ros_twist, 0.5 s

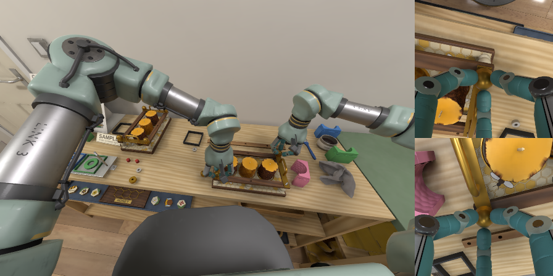R 455 -338 100, 0 0 -100, 83 55 0, 18, tips 0 -16 145, 14 9 146, -15 9 145. L 373 -61 99, 0 0 -100, -51 86 0, 19, tips 0 17 146, 15 -8 145, -15 -9 145. Base. Head -4 45. Camera 107 -8 552, 70 -4 -71, -6 -100 0

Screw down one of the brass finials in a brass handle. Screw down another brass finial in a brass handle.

right_twist: {linear: {x: 0.000, y: 0.000, z: 0.007}, angular: {x: 0.01, y: 0.01, z: 1.11}}
right_gripper: {position: 0.018}
right_thumb: {thumb_x: 0.000, thumb_y: 0.000, thumb_z: 0.000}
right_index: {index_x: 0.000, index_y: 0.000, index_z: 0.000}
right_middle: {middle_x: 0.000, middle_y: 0.000, middle_z: 0.000}
left_twist: {linear: {x: 0.001, y: -0.001, z: 0.008}, angular: {x: 0.01, y: 0.01, z: 1.10}}
left_gripper: {position: 0.019}
left_thumb: {thumb_x: 0.000, thumb_y: 0.003, thumb_z: 0.000}
left_index: {index_x: -0.002, index_y: 0.000, index_z: 0.000}
left_middle: {middle_x: -0.002, middle_y: 0.000, middle_z: 0.000}
cmd_vel: {linear: {x: 0.000, y: 0.000}, angular: {z: 0.000}}
head: {pan: 0.00, tilt: 0.00}
